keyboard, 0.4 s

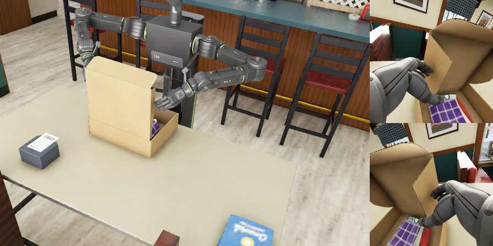R -340 753 1377, 72 59 -35, -44 0 -90, 60, tips 13 3 104, 15 76 105, 4 76 105, -10 76 102, -23 77 91. L -40 754 1233, -73 59 35, 43 -1 90, 61, tips 13 -3 104, 18 -76 105, 4 -76 105, -11 -76 102, -23 -77 91. Base. Camera 1031, 5 58 82, 100 -9 0

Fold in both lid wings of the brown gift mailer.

R> d2 r1 s1 k1 q3 l1 x2 index 1 -2 0 L> a2 w2 e3 j1 x2
